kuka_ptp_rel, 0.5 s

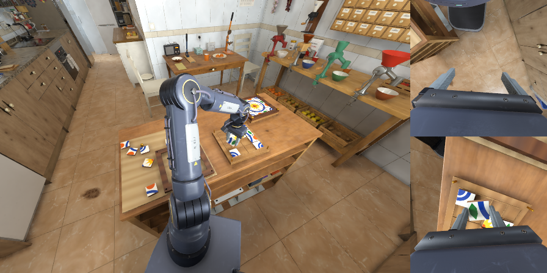R joints 59 19 -65 96 32 61 -10, -63 -601 93, 0 0 -100, 84 -54 0, 48. L joints -22 10 -1 83 -18 94 21, 406 183 323, 0 0 -100, 0 100 0, 110. Torso joints 513. Base. Head -79 47. Camera -13 -79 667, 13 -67 -73, -98 -20 0

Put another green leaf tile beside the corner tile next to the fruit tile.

R: PTP_REL {A1 23.38, A2 14.64, A3 4.44, A4 -13.53, A5 14.82, A6 8.02, A7 5.41}
R: GRIP(38.8)
